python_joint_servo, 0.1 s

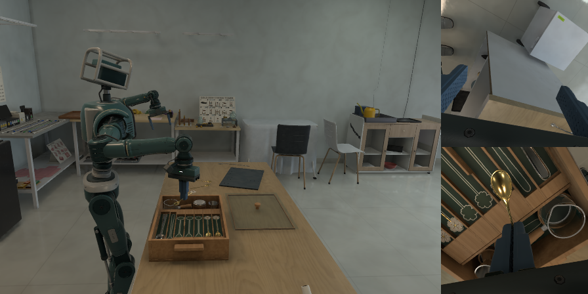R joints 99 105 -93 89 -92 96 -63, 274 -631 1085, -1 0 -100, -74 68 1, 1. L joints 75 90 -57 121 -82 91 122, 368 379 1164, 23 -11 -97, 97 1 23, 110. Torso joints 500. Base. Camera 7 -1730 1577, 34 91 -25, 94 -34 2
right.servo_j([1.731, 1.824, -1.627, 1.561, -1.612, 1.678, -1.093])
right.gripper.move(0.001)
left.servo_j([1.315, 1.574, -0.991, 2.118, -1.430, 1.594, 2.130])
left.gripper.move(0.110)
torso.move(0.500)
base.move(0.000, 0.000, 0.000)

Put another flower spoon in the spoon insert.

right.servo_j([1.773, 1.821, -1.646, 1.375, -1.652, 1.688, -1.494])
right.gripper.move(0.000)
left.servo_j([1.311, 1.576, -0.995, 2.120, -1.433, 1.589, 2.130])
torso.move(0.501)
